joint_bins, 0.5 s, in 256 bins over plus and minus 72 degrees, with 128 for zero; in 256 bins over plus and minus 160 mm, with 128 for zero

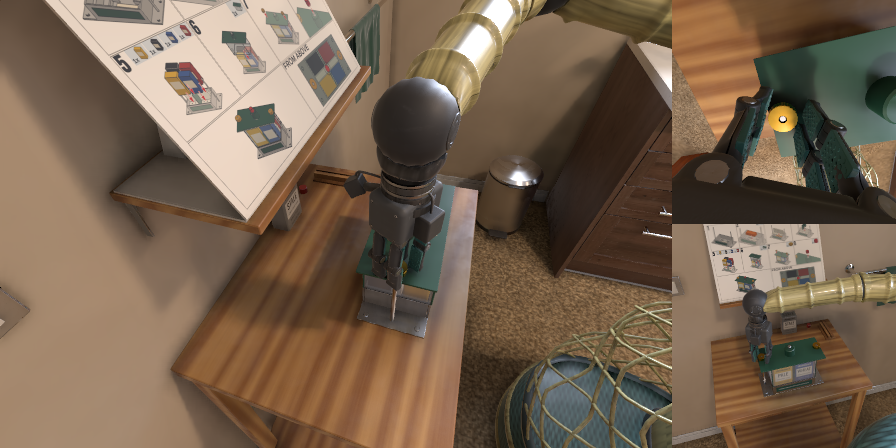R joints 103 3 84 93 102 83 107, 634 262 174, 0 1 -100, -33 -95 -1, 37. Torso joints 629. Camera 541 567 581, 38 -59 -71, -87 -49 -7

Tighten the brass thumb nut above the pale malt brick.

124 129 133 128 123 132 31 84 127
